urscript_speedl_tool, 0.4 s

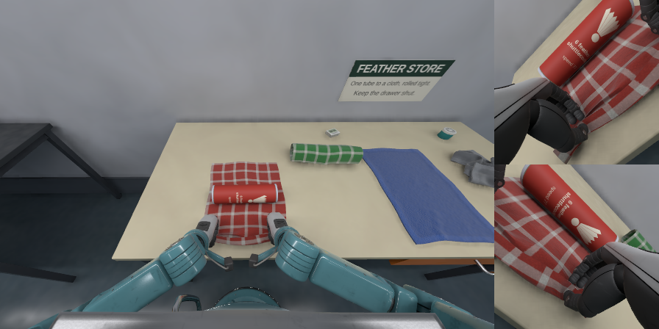R 82 558 184, 0 100 -1, -1 1 100, 15, tips 16 36 121, 21 64 123, 4 68 124. L -109 559 177, 0 100 -1, 1 -1 -100, 9, tips 16 -39 120, 20 -61 122, 4 -66 123. Base. Head 0 49. Camera 1372, 0 75 66, 100 0 0

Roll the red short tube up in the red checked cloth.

speedl(in_tool([0.000, 0.001, 0.004, 0.00, 0.00, 0.00]), a=5) # right
rq_move(253) # right
set_thumb([-0.004, -0.016, 0.011]) # right
set_index([-0.002, 0.005, 0.007]) # right
set_middle([0.000, -0.006, 0.003]) # right
speedl(in_tool([0.000, -0.001, 0.004, 0.00, 0.00, 0.00]), a=5) # left
rq_move(253) # left
set_thumb([-0.006, 0.028, 0.014]) # left
set_index([0.000, -0.012, 0.006]) # left
set_middle([0.000, 0.004, 0.003]) # left
set_base([0.000, 0.000, 0.000])
set_head([0.00, 0.00])
